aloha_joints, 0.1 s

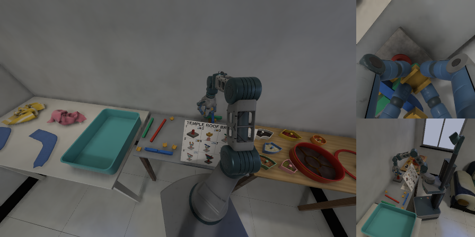R joints 59 -48 31 90 -2 59 16, 565 -219 917, -1 2 -100, 90 -43 -2, 25, tips 0 -22 156, 22 0 156, 0 22 156, -22 0 156. Torso joints 580. Base. Head -15 48. Camera 16 143 1551, 65 -17 -74, -26 -97 0
[1.030, -0.832, 0.546, 1.577, -0.033, 1.030, 0.277, 0.15, 0.000, -0.022, 0.156, 0.022, 0.000, 0.156, 0.000, 0.022, 0.156, -0.022, 0.000, 0.156, 0.580, 0.000, 0.000, 0.000, -0.263, 0.837]

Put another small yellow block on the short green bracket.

[1.031, -0.833, 0.546, 1.578, -0.033, 1.029, 0.277, 0.07, 0.000, -0.021, 0.156, 0.020, 0.000, 0.155, 0.000, 0.021, 0.155, -0.020, 0.000, 0.155, 0.580, 0.000, 0.000, 0.000, -0.262, 0.837]
